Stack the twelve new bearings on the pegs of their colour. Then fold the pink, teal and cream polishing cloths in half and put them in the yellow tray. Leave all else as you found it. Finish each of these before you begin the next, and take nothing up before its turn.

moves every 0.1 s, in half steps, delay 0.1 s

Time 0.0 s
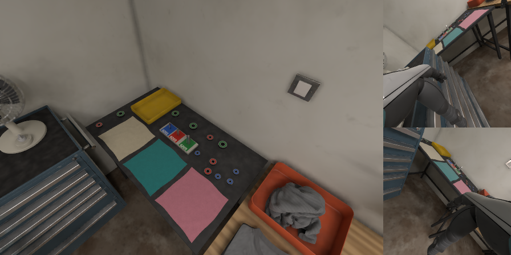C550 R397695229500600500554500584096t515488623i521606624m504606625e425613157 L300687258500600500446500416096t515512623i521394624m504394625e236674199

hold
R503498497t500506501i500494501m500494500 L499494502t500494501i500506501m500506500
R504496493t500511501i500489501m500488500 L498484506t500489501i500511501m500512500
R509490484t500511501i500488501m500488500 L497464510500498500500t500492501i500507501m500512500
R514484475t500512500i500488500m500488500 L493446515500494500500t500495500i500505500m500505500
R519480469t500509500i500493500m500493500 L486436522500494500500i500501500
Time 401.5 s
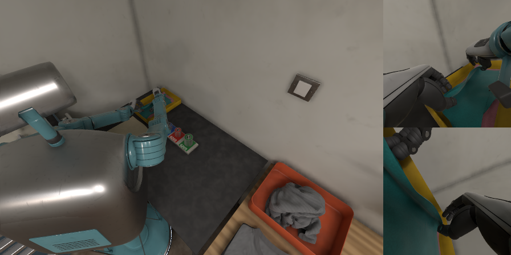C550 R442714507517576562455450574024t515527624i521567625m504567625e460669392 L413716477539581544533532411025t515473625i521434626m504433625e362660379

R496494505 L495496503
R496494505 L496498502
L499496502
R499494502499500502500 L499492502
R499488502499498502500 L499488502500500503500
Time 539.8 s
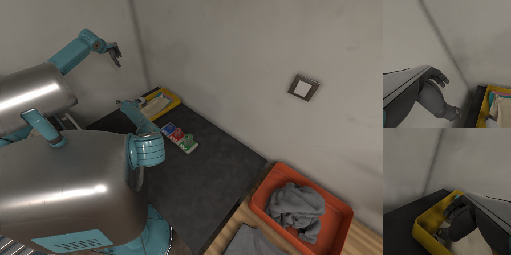C550 R408720484483591538557478579033t514522624i521570626m504571625e446672388 L399628479521596520520515403067t515494624i522412625m504412625e356606386

R492498506t501499501
R493500508t501500501
R493500508
R493498505t501501500
R497498503
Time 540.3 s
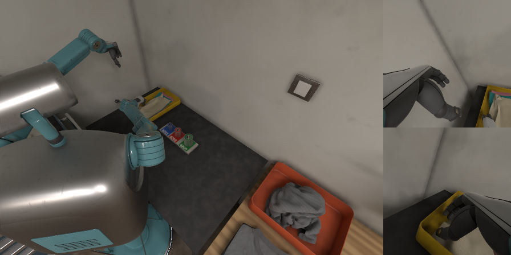C550 R405720486483591538557478579033t515522625i521570626m504571625e442668390 L399628479521596520520515403067t515494624i522412625m504412625e356606386

R500500503t501501499
hold
hold
hold
R500496500
R500492500t500499500i500502500m500501500
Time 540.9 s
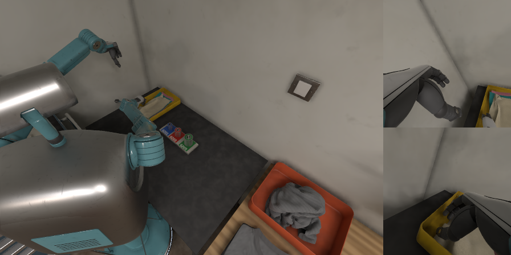C550 R405720487483591538557477579032t515523624i521570626m504571625e441668390 L399629479521596519520515403067t515494624i522412625m504412625e356606386

R503484500e516502506
R504478498t500497500i500503500m500503500e523502507
R504476498497502503500e520498507
R507478498493504508500t500497500i500502500m500503500e520498507
R508478497491504511500i500502500e518498507
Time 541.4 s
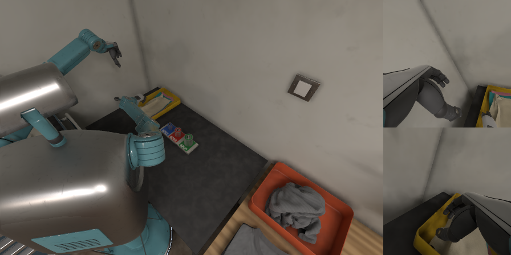C550 R406715486482591537558479579038t515520624i521573626m504574625e445668391 L399628479521596520520515403067t515494624i522412625m504412625e356606386

R511478496490506512500t500498500i500502500m500502500
R510478495490508512500t500498500i500502500m500502500
R510480495489508509500t500497500i500502500
R507484498491506508500t500497500i500503500m501503500
R506488500495502506500
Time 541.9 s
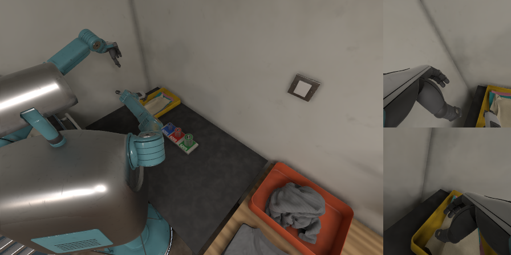C550 R408709485475592530564492576044t515517624i521576626m504577625e449667392 L399629479521596520520515403067t515494624i522412625m504412625e356606386

hold
hold
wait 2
Rt500497501i499504501m500495498
Rt500488501i498513501m500479487
Rt500480500i496518500m501467468
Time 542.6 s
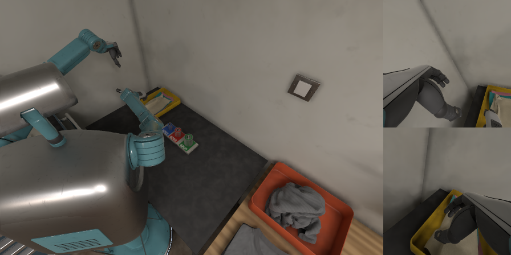C550 R409708485473592529565495576049t515514625i521581626m505575624e450667393 L399629479521596519520515403067t515494624i522412625m504412625e356606386

Rt500477498i495521497m501473459
Rt500483498i496515497m502487468
Ri498508498m501499483
Rm500499492
Rm500500495
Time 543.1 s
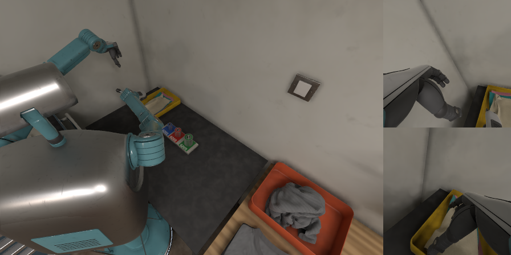C550 R409708485473592529565495576072t515488623i515606624m506544577e450667393 L399629479521596519520515403067t515494624i522412625m504412625e356606386

Rt500502501i500497501m500499497
R501502498500502500500t500508502i500492502
R501506496500504500500t500511501i500489501
R501506496t501513501i500487501
R501506498499502502500t501510500i500489500
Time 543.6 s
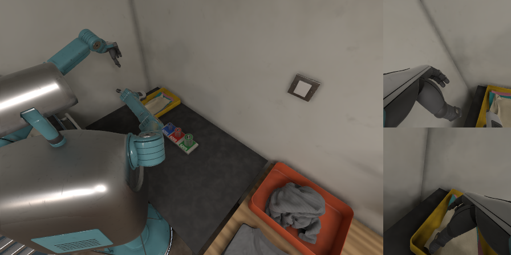C550 R409709484474592530566495575059t514495624i515595626m506543574e450668393 L399629479521596519520515403067t515494624i522412625m504412625e356606386

R500506500499502502500i500489500
R499506502502504501500i500489500
R500506500t500501498i500491500
R501506498499502502500t500507500i500496500
R500506500499502502500t500511500i500498500
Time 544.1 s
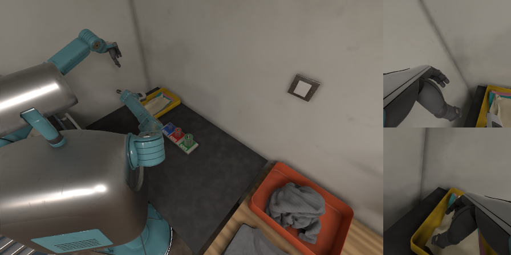C550 R409710484473592530568496573039t516506625i515578626m506543574e449668392 L399629479521596519520515403067t515494624i522412625m504412625e356606386

R500508500t500501500i500497500
R500508500500504500500t499502500i500493499m500500499
R502510501t500502500i500500499m500500501
R500510500i500502500m500500501
R498512499502502501500t500504500e503498503
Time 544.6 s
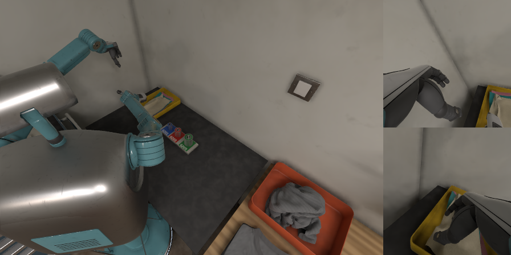C550 R409713484474592530570496572031t515513625i515576625m506543575e448668392 L399629479521596519520515403067t515494624i522412625m504412625e356606386

R500512500t500502499i500498500m500500499e505496504
R502512501t500506499i500493499m500500498e502496504
R500514500t500501500i500501500m500500499e499498502
R500516500m500500501e497500500
R500516500e497498500
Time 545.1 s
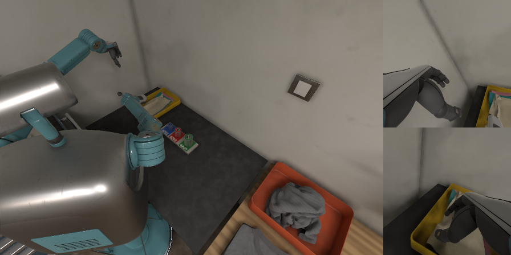C550 R409716484474591531570496571027t516517624i515575625m506543573e448667393 L399629479521596520520515403067t515494624i522412625m504412625e356606386

R500516500e497498503
R500514500e497496503
R500514500e497496503
R500512500e496496502
R500510500e496500499
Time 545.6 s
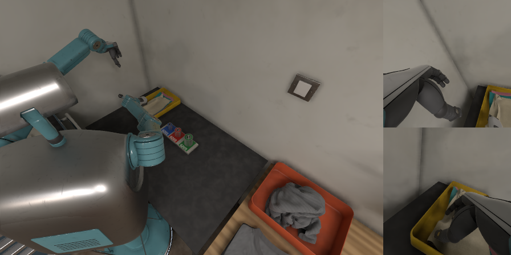C550 R409720484473591531570496571029t515516625i515577625m506543575e447666393 L399628479521596520520515403067t515494624i522412625m504412625e356606386

R500508500e497500500
Re500498503
R500502500
hold
hold
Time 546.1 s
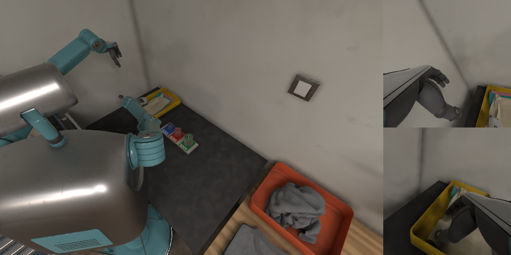C550 R409721484473591531570496571029t515516625i515577625m506543575e447666393 L399628479521596520520515403067t515494624i522412625m504412625e356606386

Rt499500500
R500502500
R500504500
R499504502
Rt499500500
hold
R500506500
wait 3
R500506500498502499500
R501506498498506499500
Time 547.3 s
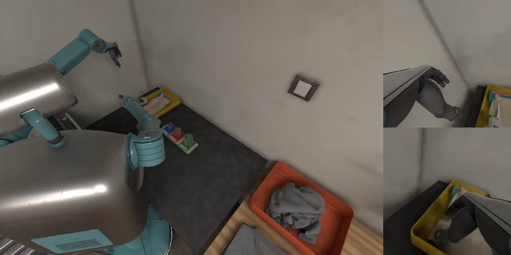C550 R409722485473591531570497571029t515516624i515577625m506543575e447665393 L399628479521596520520515403067t515494624i522412625m504412625e356606386

R501506498499510502500
R501508498499510502500
R501506498499506502500
R501506498
R503506500497502500500
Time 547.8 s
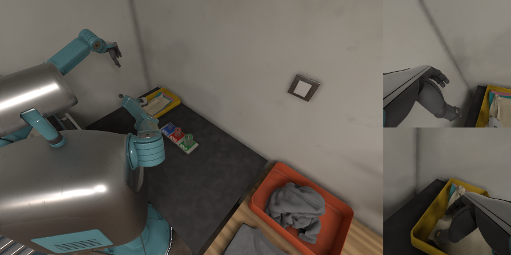C550 R409722484473591531574499567028t515517624i515577625m506543575e444664393 L399628479521596520520515403067t515494624i522412625m504412625e356606386

R501506498
R500506500500500500500t499502500i500498500
R502506501t500506499i500494499m500500498
R503506503t500510499i500490499m500500497
R504506501t500511499i501490499m500500497
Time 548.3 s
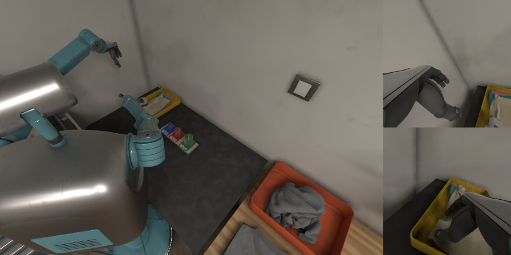C550 R409722485473591531575500567024t516519624i515574625m506543573e444664394 L399628479521596520520515403067t515494624i522412625m504412625e356606386

R503506503t500510499i501492499m500500497
R503506503t499507499i500494499m500500497
R503506503t499505499i500496499m500500497
Rt499502500i500499500m500500497
R506504502m500500497
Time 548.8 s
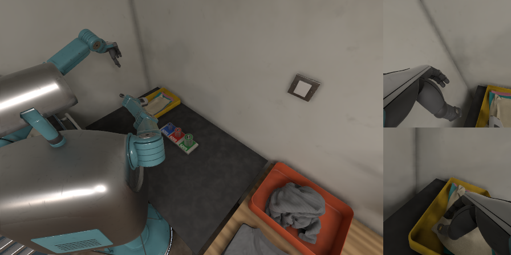C550 R410722485473591531575500567007t517531623i516563623m506543568e443663394 L398628479521596520520515403067t515494624i522412625m504412625e356606386

R505506504t498499501i499501501
R505506504t499503500i500497500m500501498
Rm500501498
R506506502t499505499i501495499m500501498
R506506502t499503500i500497500
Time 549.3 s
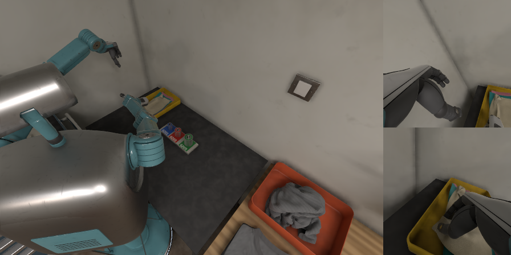C550 R410722486473591531574500567005t517533623i516562624m506544565e443662394 L399628479521596520520515403067t515494624i522412625m504412625e356606386

R506506502t498500500i499500500
Rt498498501i499502501m500500501
Rm500500503
Rt498498501i500502501m500499504
Rm500499504
